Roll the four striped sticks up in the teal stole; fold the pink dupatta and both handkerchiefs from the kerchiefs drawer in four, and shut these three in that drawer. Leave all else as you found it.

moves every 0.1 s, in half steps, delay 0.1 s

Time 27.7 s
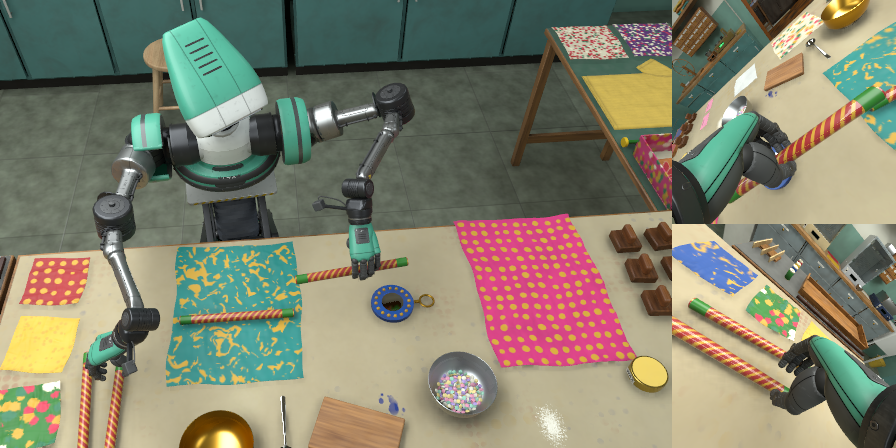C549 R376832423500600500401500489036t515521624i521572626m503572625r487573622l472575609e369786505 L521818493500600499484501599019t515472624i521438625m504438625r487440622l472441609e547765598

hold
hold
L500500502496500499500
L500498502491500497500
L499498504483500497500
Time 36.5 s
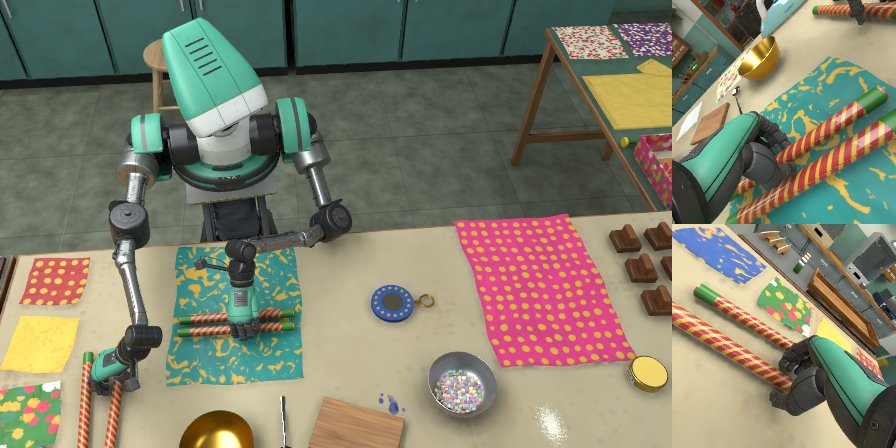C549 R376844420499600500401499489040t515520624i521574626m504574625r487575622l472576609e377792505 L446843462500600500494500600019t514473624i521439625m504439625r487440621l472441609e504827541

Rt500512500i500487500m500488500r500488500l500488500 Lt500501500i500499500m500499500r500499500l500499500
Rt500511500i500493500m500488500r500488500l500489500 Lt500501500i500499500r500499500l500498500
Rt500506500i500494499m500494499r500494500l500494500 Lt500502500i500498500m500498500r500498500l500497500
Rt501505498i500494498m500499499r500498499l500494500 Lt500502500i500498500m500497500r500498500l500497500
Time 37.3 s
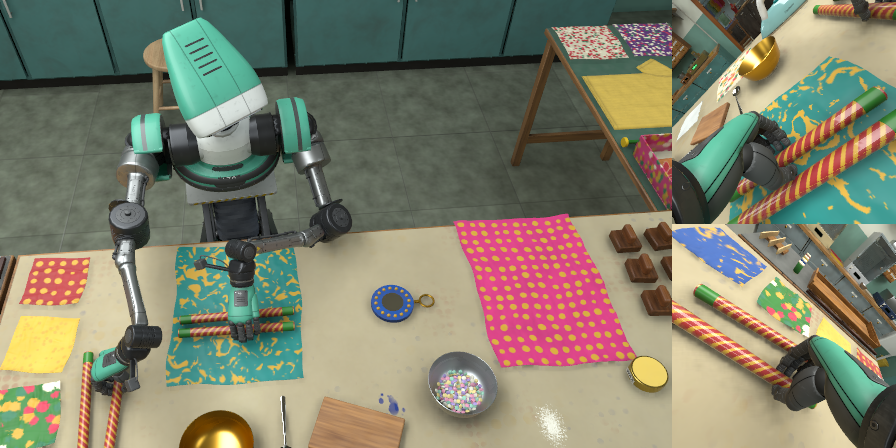C549 R376844420499600500401499489019t515529624i521562626m504563625r487562622l472559609e377792505 L447843462500600500494500600032t514478624i521431626m504432625r487432621l472433609e504827541

Lm500499500
Rl500499500 Ll501499500
Rt502529488i498482493r500496499
Rt502528490i498483494m500493497
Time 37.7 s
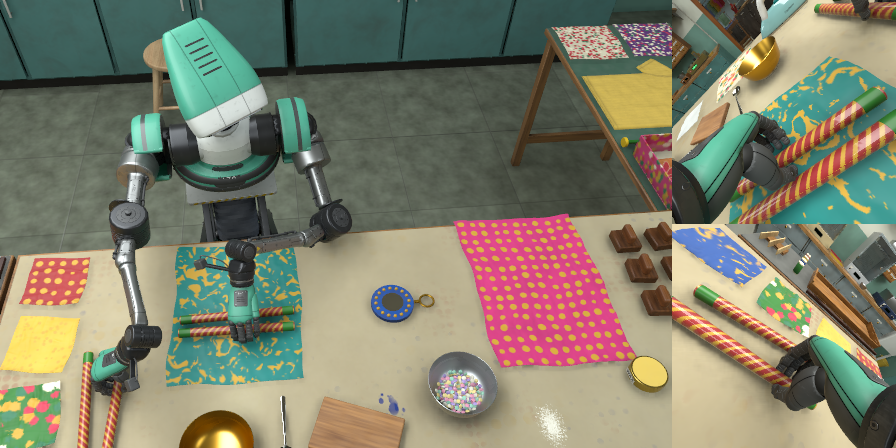C549 R376844420499600500401499489018t516529624i522562626m504562626r488561622l473558609e377792505 L446843462500600500494500600033t515478624i521430626m504430625r487429622l472427609e504827541

Rt501526490
Rt501525491i500483494
Ri500484494
Rt501524492i499484495
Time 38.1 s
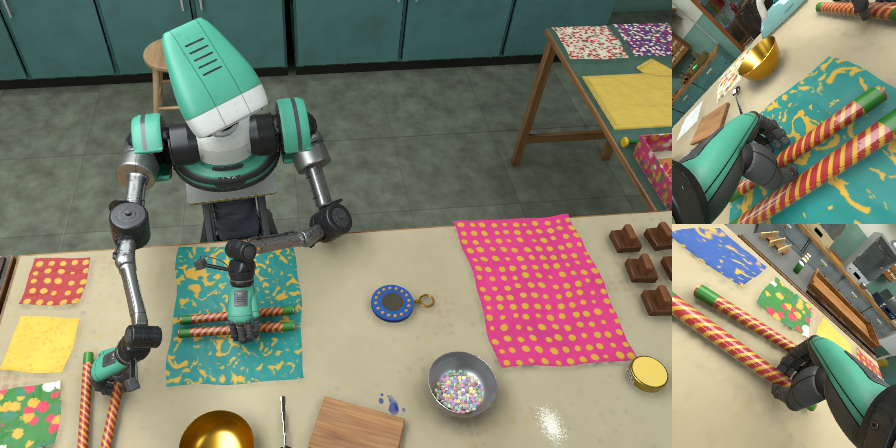C549 R376844420499600500401499489018t516529624i521562626m503562626r487561622l472558609e377792505 L446843462500600500494500600033t515478624i521430626m504429625r487429622l473426609e504827541

Rt500523492i499485495m501494497
hold
hold
R500496502 L500486500
R500492502 L500470500
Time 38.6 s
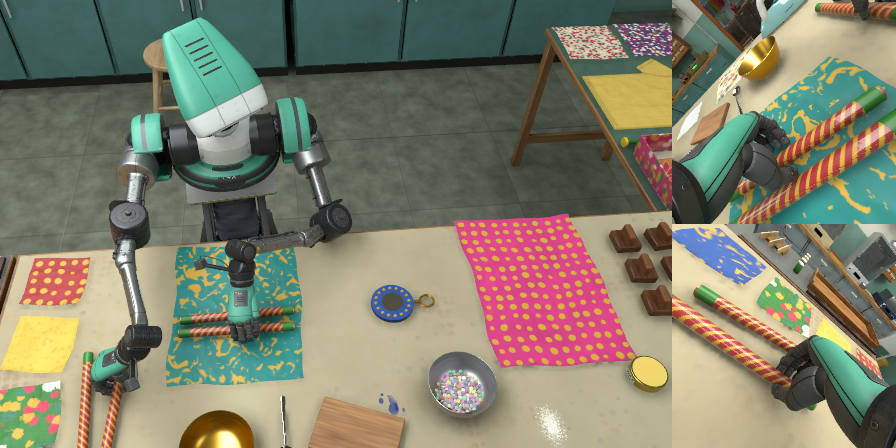C549 R376844420499600500401499489018t516529624i522562626m504562625r487561622l472558609e377792505 L446843462500600500494500600033t515478624i521430626m504429625r487429622l473426609e504827541

R498484502 L502452502t500499500
R498480502 L506440501
R500478502 L528442500500498500500
R501478504 L552452498500496500500
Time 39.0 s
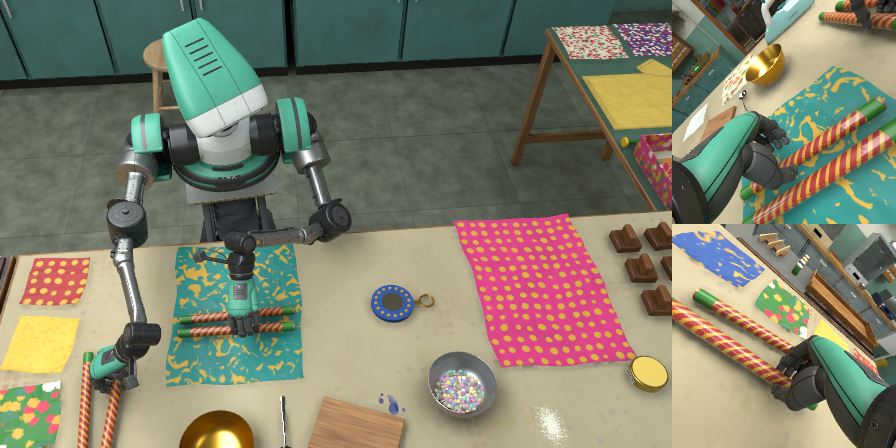C549 R376841420499600500401499489018t516529624i522562626m504562625r487561622l472558609e376791505 L447834462500600499494501600033t515478624i521430626m504429625r487429622l473427609e503823539

R501478504 L568464495500496500500
R501476504 L572474497500496500500
R501478506 L573480499502496500500e539488516
R501480508 L575484498502496500500e539488518
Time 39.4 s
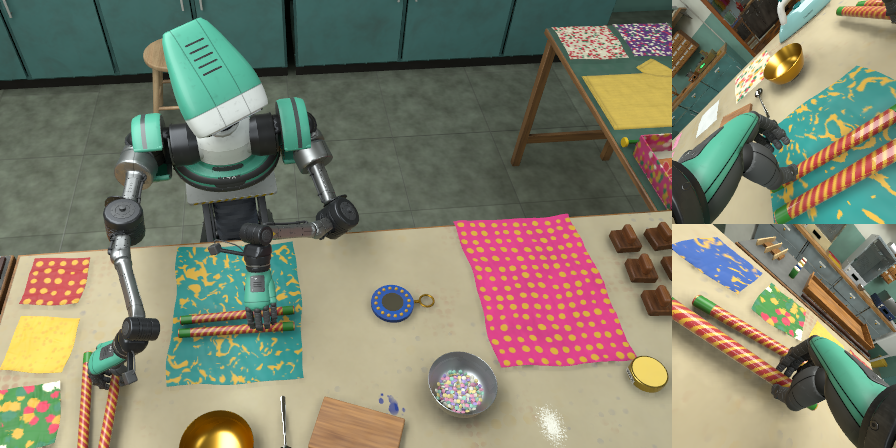C549 R376836421499600500401499489018t516529624i522562626m504562625r487561622l472558609e374788505 L460826461500600499492501600033t515477624i521430626m504429625r487429622l473426609e509820540

R504480512500498498500 L575484498500496500500e540492520
R506482513500496498500 L575488500
R506484513500496500500 L575490502
R508486513500496500500 L575492502
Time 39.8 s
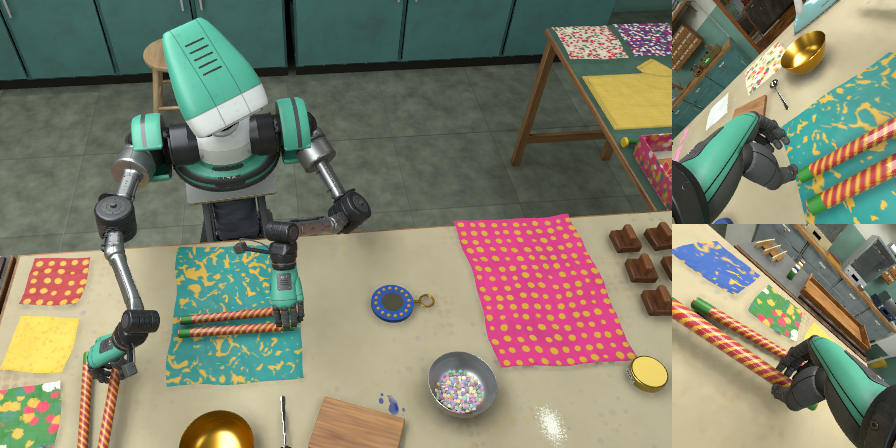C549 R377833423500600500401500487018t516529624i522562626m504562625r487561622l472558609e369786505 L477823461500600500489500599033t515477624i521430626m504429625r487429622l473426609e518818544

R510486515500496500500 L578492504
R511486517500496500500 L578492504
R511488517500496500500 L576494504
R509490517500496500500 L576494504
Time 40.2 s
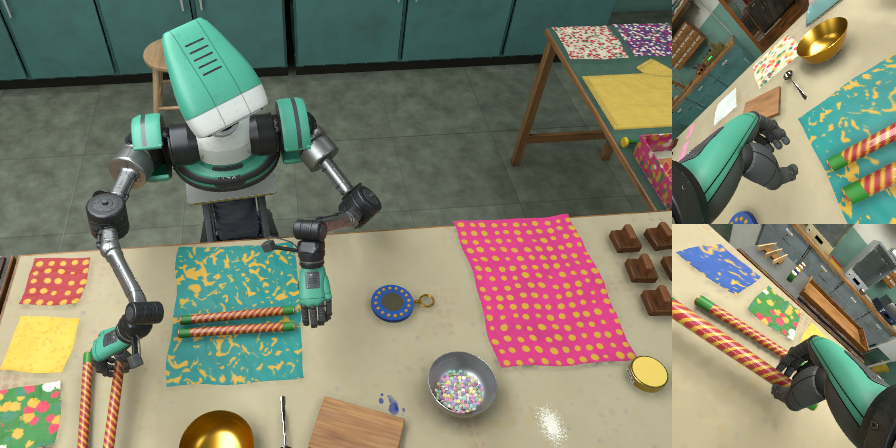C549 R379830426500600500401500484018t516529624i522562626m504562625r487561622l472558609e365784506 L493821461500600500489500599033t515477624i521430626m504429625r487429622l473426609e525818550

R509492517500496500500 L572496507
R509492517500496500500t499524492i499484494m500494498 L568498507
R508494513 L552498506
R505496507500498500500 L535498503
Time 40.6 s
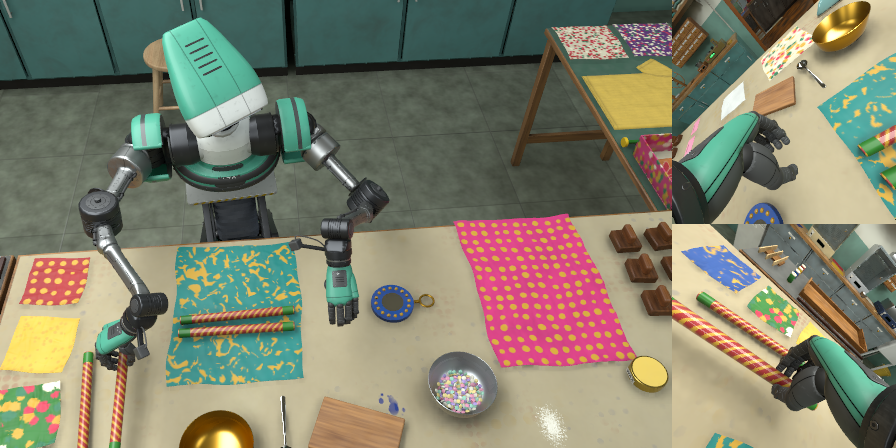C549 R381828429499600500402499481019t516529624i522562626m504562625r487561622l472558609e361783506 L509820462500600500489500599033t515477624i521430626m504429625r487429622l473426609e531817555

R503498504 L518498501
hold
Rt499524492i498486495
hold
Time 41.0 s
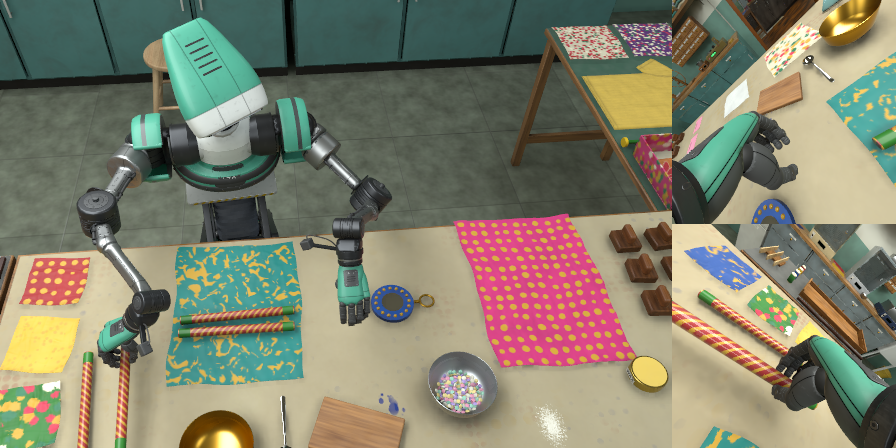C549 R382828430499600500402499480019t515528624i522562626m504562625r487561622l472558609e360783506 L514820462500600500489500599033t515477624i521430626m504429625r487429622l473426609e532816556

R502498502
R506496513500494498500
R512492524500488498500
R518488540500482500500e461476512
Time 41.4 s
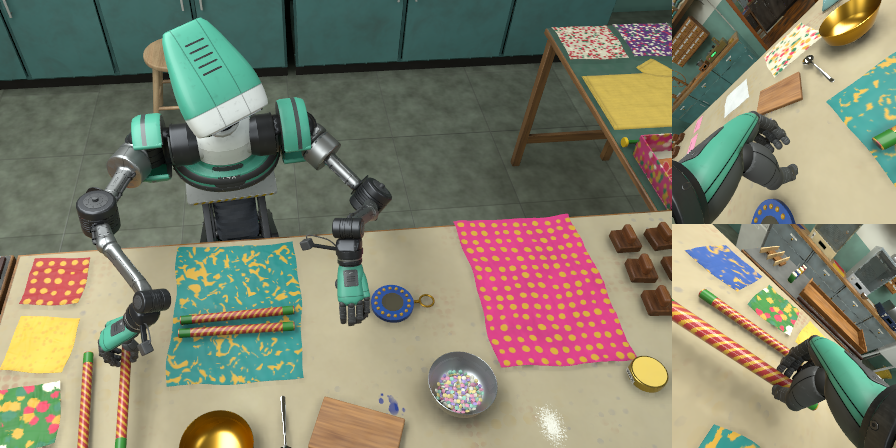C549 R382828431500600500402500479019t515528624i520562626m504562625r487561622l472558609e358783507 L514820462500600500489500599033t515477624i521430626m504429625r487429622l473426609e532816556

R527486554500476500500e456462517
R532488562500472500500t500525491i500485495e456464519
R533490557500470500500e466466518
R534490547500468500500e478470514
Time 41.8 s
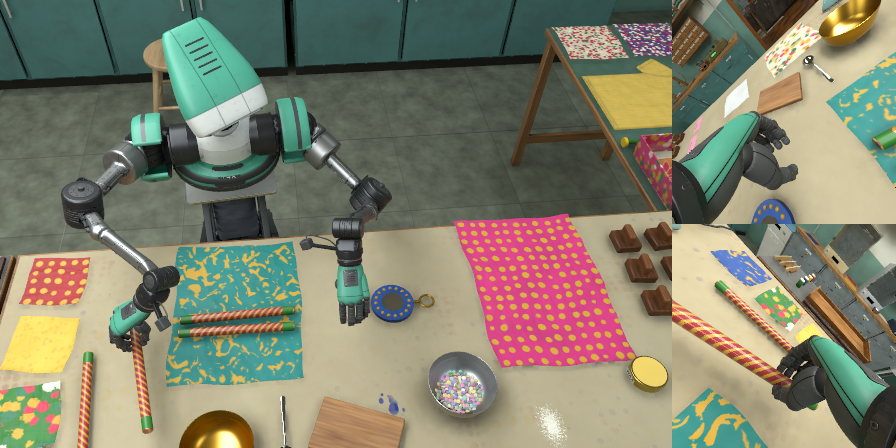C549 R388825441500600500407500462019t515528624i521562626m504562625r487561622l472558609e350777510 L514820463500600500489500599033t515477624i521430626m504429625r487429622l473426609e532816556

R534492537502468500500e483480511
R537496527502468500500
R535498517500468500500
R536498512500468500500
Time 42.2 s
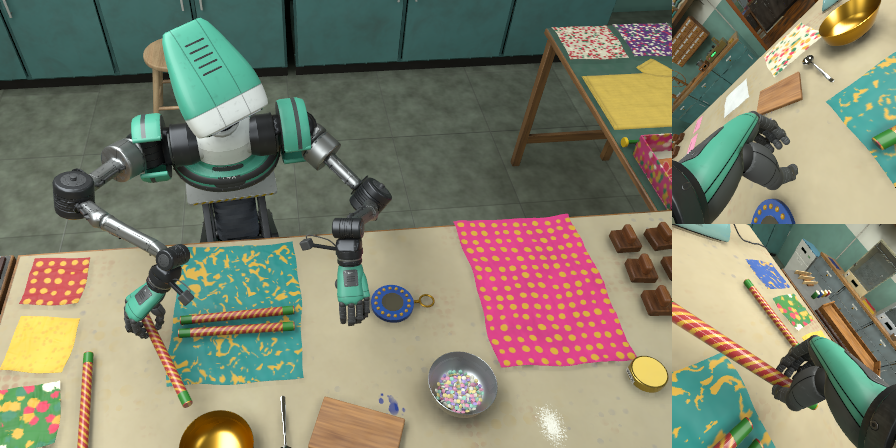C549 R396824450500600500419500441019t515529624i521562626m504562625r487561622l472558609e346772513 L514820463500600500489500599033t515477624i521430626m504429625r487429622l473426609e532817556

R536500510500468500500
R534500511500468498500
R534500511500468498500
R534500509500468500500
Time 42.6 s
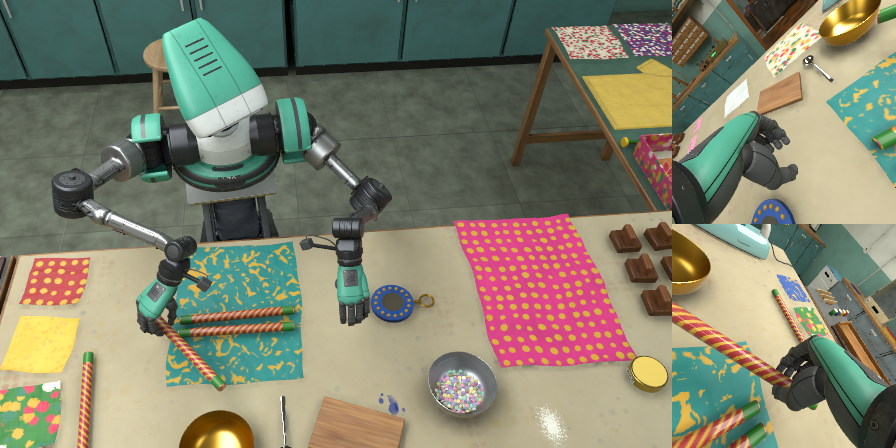C549 R403824452500600500435500424019t515529624i521562626m504562625r487561622l472558609e345772513 L514820462500600500489500599033t515477624i521430626m504429625r487429622l473426609e532817556

R532502507500468500500
R532502507500468498500
R532502507500468498500
R529502505500468500500
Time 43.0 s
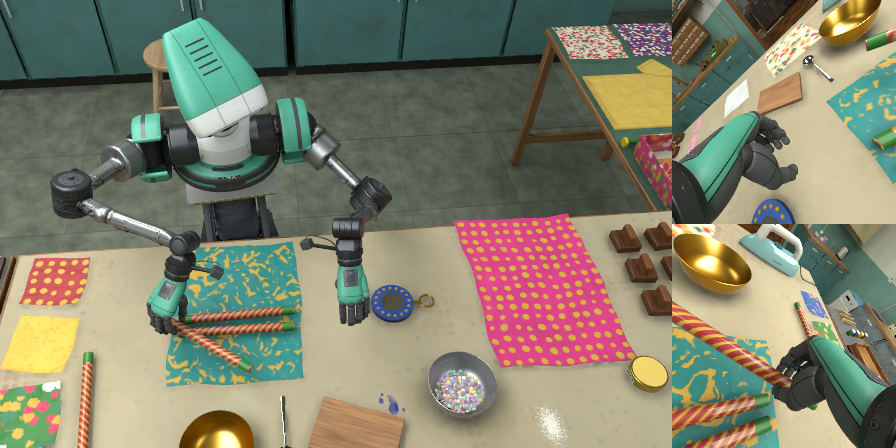C549 R411825453500600500456500410019t515529624i521562626m504562625r487561622l472558609e344773513 L514820462500600500489500599033t515477624i521430626m504429625r487429622l473426609e532817556

R529504502500468500500
R528506498500468498500
R529510493500468498500
R529514489500468500500
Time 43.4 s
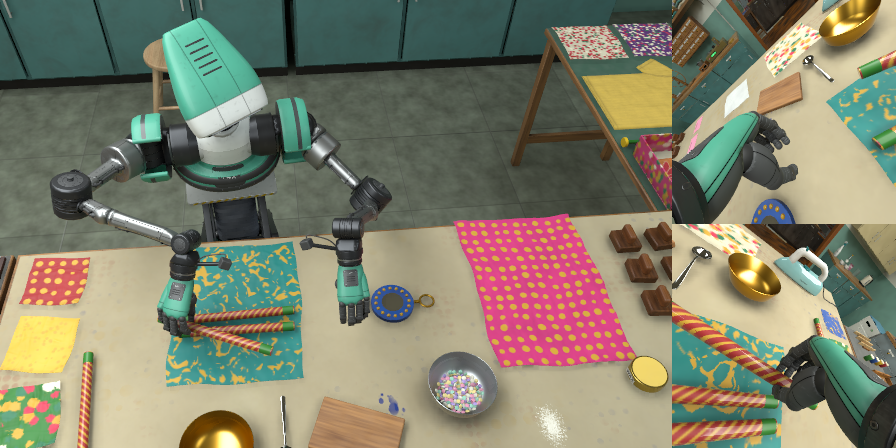C549 R417826454500600500479500402019t515529624i521562626m504562625r487561622l472558609e344774513 L514820463500600500489500599033t515477624i521430626m504429625r487429622l473426609e532817556

R528518487498468500500
R526524488498470498500
R526528488500474498500
R520530489500480498500
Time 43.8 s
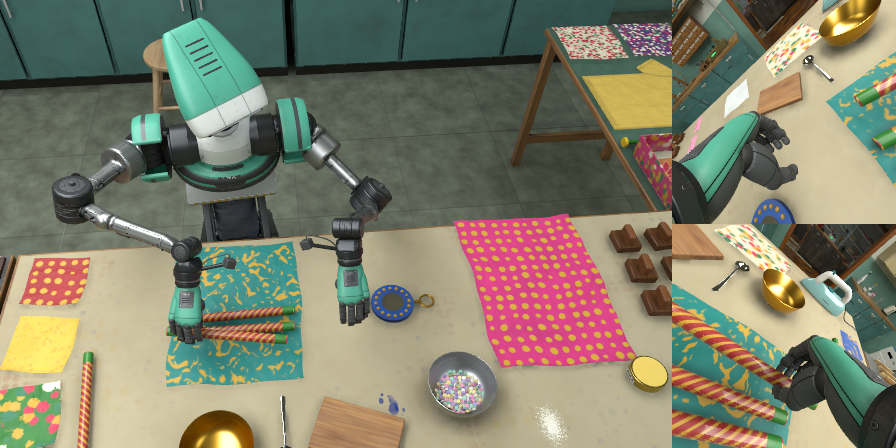C549 R423830451499600500503500400019t515529624i521562626m504562625r487561622l472558609e345777512 L514820463500600500489500599033t515477624i521430626m504429625r487429622l473426609e532817556

R511526492500488498500
R504514497
hold
hold
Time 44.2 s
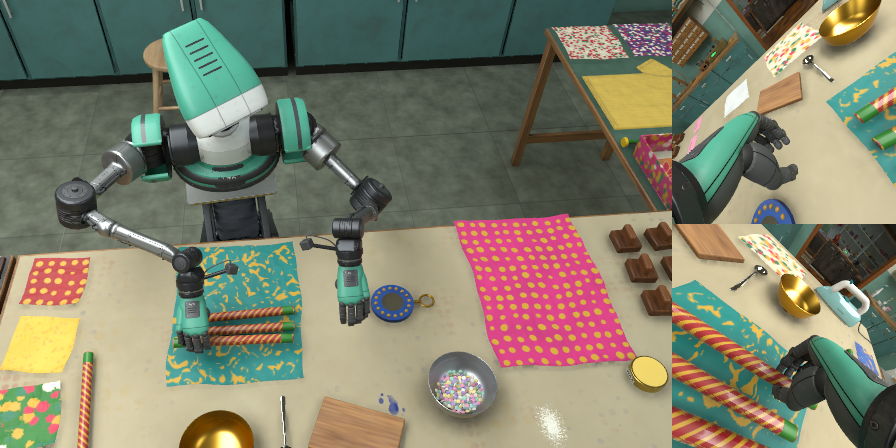C549 R426836449500600500513500401019t515529624i521562626m504562625r487561622l472558609e346779511 L514820462500600500489500599033t515477624i521430626m504429625r487429622l473426609e532817556

R502502502500500500500
R502504502t501524492m501495498
R504508501
R504512501
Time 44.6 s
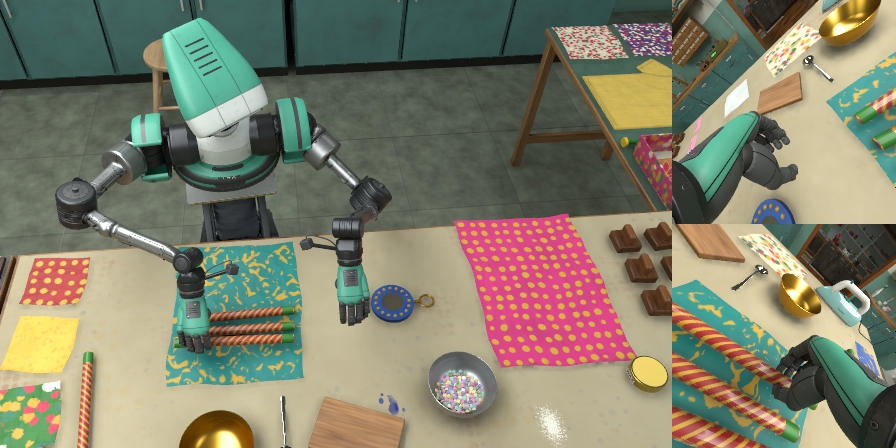C549 R427836449500600500513500401019t515529624i521562626m504562625r487561622l472558609e346780511 L514820463500600500489500599033t515477624i521430626m504429625r487429622l473426609e532817556

R506514501
R505516503
R503516504
R501514504
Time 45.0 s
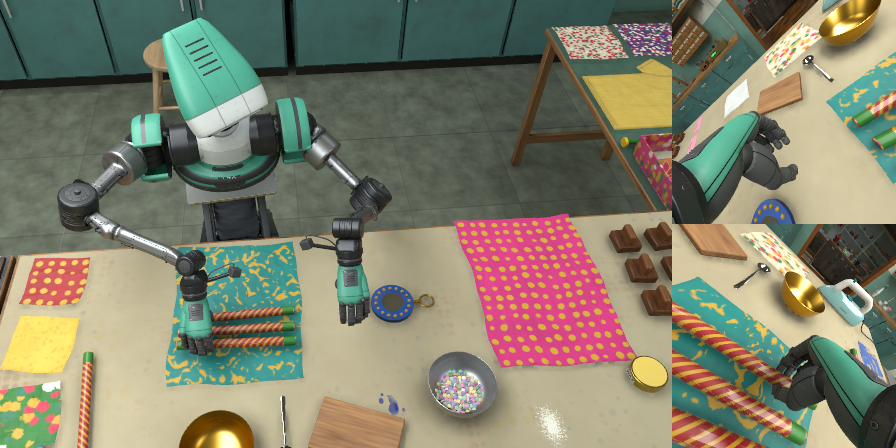C549 R428839449500600500513500401019t515529624i521562626m505562625r487561622l472558609e347781510 L514820463500600500489500599033t515477624i521430626m504429625r487429622l473426609e532817556

R501512508
R500510512
R498506514
R496502515
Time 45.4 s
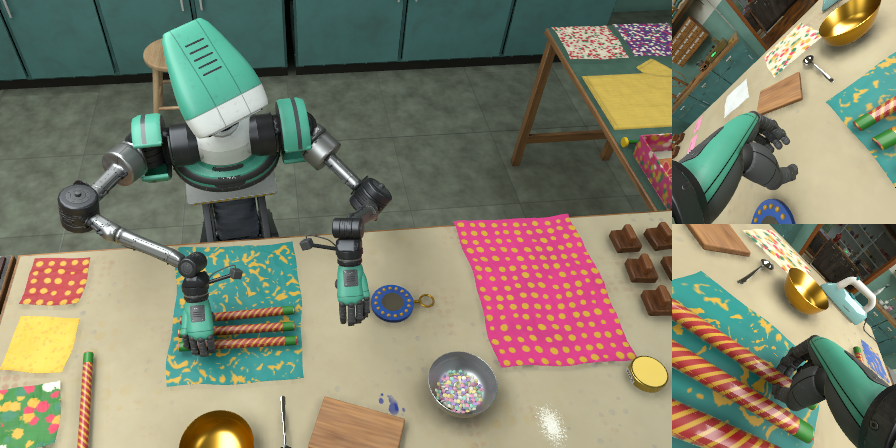C549 R428842451500600500513500401019t515529624i521562626m505562625r487561622l472558609e347782510 L514820462500600500489500599033t515477624i521430626m504429625r487429622l473426609e532817556

R498500512
R500500510
hold
hold
